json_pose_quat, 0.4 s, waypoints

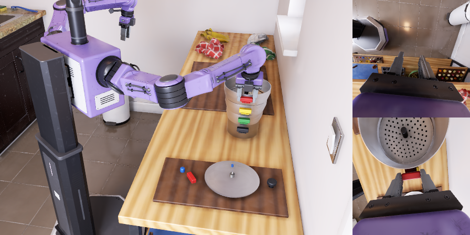R 438 -540 230, 27 20 -94, 58 -81 0, 47. L 519 363 233, -8 15 -98, 87 50 1, 40. Base. Camera -587 -1227 871, 59 62 -52, 73 -69 0
{"right": {"position": [0.438, -0.540, 0.230], "rotation": [0.052, -0.938, -0.301, -0.161], "gripper": 0.047}, "left": {"position": [0.519, 0.363, 0.233], "rotation": [0.074, -0.499, -0.862, -0.046], "gripper": 0.040}, "base": [0.000, 0.000, 0.000]}

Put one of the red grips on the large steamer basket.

{"right": {"position": [0.439, -0.540, 0.228], "rotation": [0.053, -0.937, -0.305, -0.161], "gripper": 0.060}}
